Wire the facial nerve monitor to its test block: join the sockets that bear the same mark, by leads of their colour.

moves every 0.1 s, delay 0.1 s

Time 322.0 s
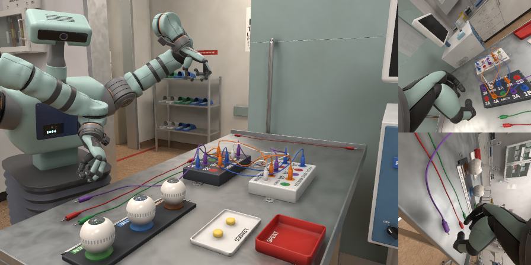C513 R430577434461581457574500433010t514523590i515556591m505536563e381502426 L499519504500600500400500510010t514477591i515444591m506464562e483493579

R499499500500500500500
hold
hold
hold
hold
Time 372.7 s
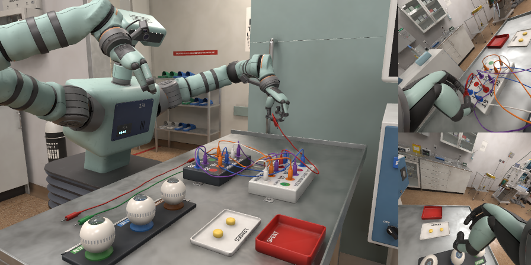C513 R479520408540590515533501406011t515523591i515556592m506536562e385506403 L555550487483597486437500578001t516470590i515451591m505462553e539513586

L456501472491504512500e504503486
L456503473491504512500
L456505473491504512500
L457509474490504513500
L459516475490505513500
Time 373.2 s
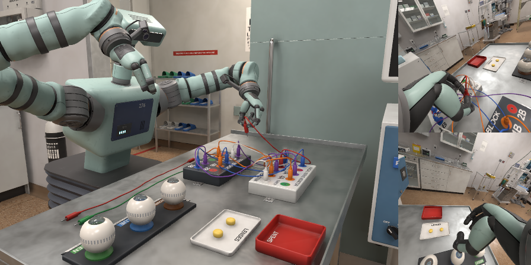C513 R479520408540590515533501406011t515523591i515556592m506536562e385506403 L530552471460587472443500582001t516470590i515451591m505462553e541517577

L463522477491505513500
L472526483493504511500
L482527490494503509500t502481488
L490523496496501506500
L496517500497501503500
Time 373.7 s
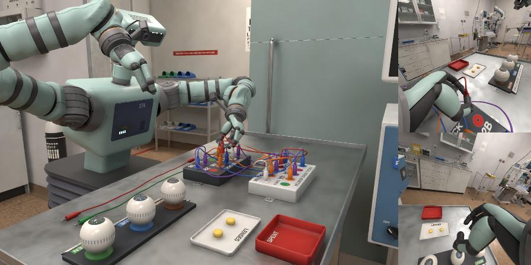C513 R479520407540590515533501406011t515523591i515556592m506536562e385506403 L517567462443574465449500586001t516470590i515451591m505462553e544530571

L498508501
hold
hold
L496500502
L493502503501500499500
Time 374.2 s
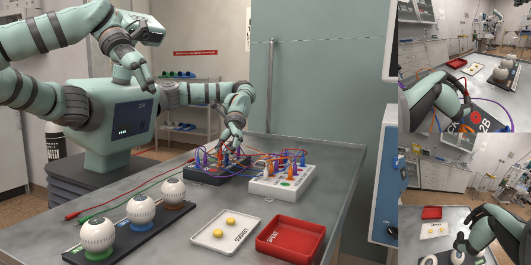C513 R479520407540590515533501406011t515523591i515556592m506536562e385506404 L516568462442574465449501586001t516470590i515451591m505462553e544532571

L489504504
L487506505501500498500
L490507504
L494506503500500499500
L497506502e500502498
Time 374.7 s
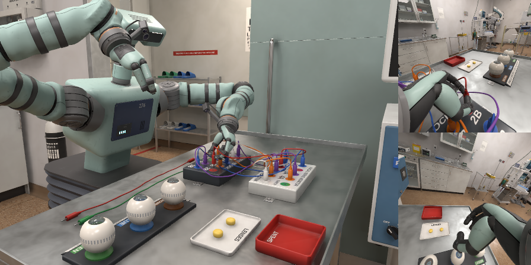C513 R479520407540590515533501406011t515523591i515556592m506536562e385506403 L511573464444576466449501586001t516470590i515451591m505462553e544534571

L498505501
L499504501
L500504501
hold
L499502501
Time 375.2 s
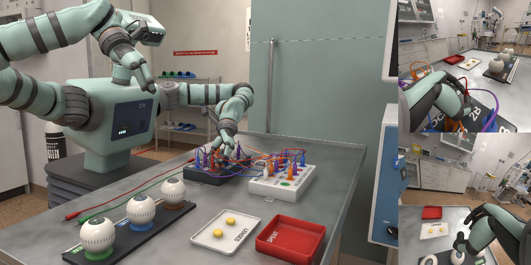C513 R478520408541590515533501406011t515523591i515556592m506536562e385506403 L511574464444576466449501586001t517470590i515451591m505462553e544534570

hold
hold
L499501502
L499502502t502477484i505521484
L499502502t502476483i505522483
